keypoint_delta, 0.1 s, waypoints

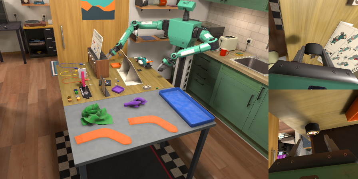R -286 890 2226, -71 64 -30, 38 -1 -92, 70. L 329 842 1859, -60 80 8, -75 -53 -39, 51. Base. Camera 954, 3 51 86, 100 -6 0

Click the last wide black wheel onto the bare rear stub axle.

R500501501 L521493569511511511506504459 B500500500
